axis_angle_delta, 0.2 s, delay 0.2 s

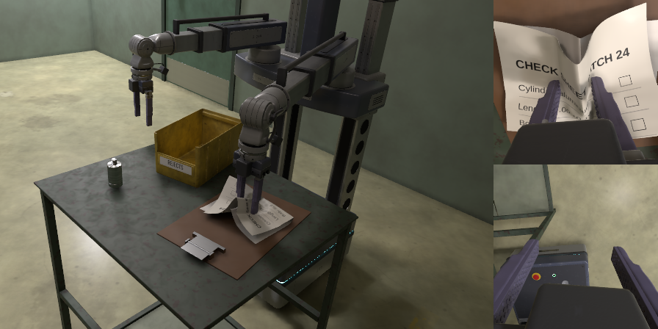R 609 -202 37, 0 0 -100, -17 -98 0, 80. L 720 386 37, 0 0 -100, 10 -100 0, 33. Camera 1398 955 623, -67 -57 -47, -68 72 9

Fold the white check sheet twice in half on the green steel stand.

right position: 0.0 0.0 0.0
left position: 0.0 0.0 -0.1; gripper: 2.3
